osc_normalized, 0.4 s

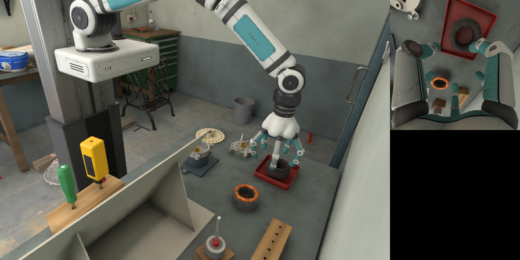R 720 111 958, 1 0 -100, 78 -63 0, 97, tips 0 -57 146, 53 -17 146, 33 46 146, -33 46 146, -53 -18 146. Base. Camera 852 -571 1408, -46 73 -50, 83 55 4

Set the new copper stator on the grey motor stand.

[-0.114, -0.543, 0.035, 0.000, 0.000, 0.000, -0.23, 0.000, 0.000, 0.000, 0.000, 0.000, 0.000, 0.000, 0.000, 0.000, 0.000, 0.000, 0.000, 0.000, 0.000, 0.000, 0.000, 0.000, 0.000]
